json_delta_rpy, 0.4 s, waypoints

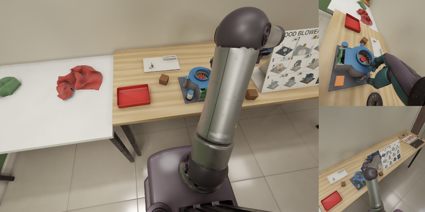R 501 -215 121, 4 5 -100, 50 86 6, 23, tips 15 28 125, 23 66 126, 6 66 126, -10 40 66, -21 39 59. Base. Camera 10 143 646, 51 -6 -86, -13 -99 0

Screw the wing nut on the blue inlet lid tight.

{"arm": {"position": {"x": -1.8, "y": -0.4, "z": -21.2}, "rotation": {"roll": 0.4, "pitch": 0.5, "yaw": 7.1}, "grip": 0.09, "thumb": {"thumb_x": 0.1, "thumb_y": 7.2, "thumb_z": 0.1}, "index": {"index_x": 0.1, "index_y": -8.2, "index_z": 0.1}, "middle": {"middle_x": 0.0, "middle_y": -7.3, "middle_z": 0.1}, "ring": {"ring_x": 0.0, "ring_y": 0.0, "ring_z": 0.1}, "little": {"little_x": 0.6, "little_y": -0.3, "little_z": 0.3}}}
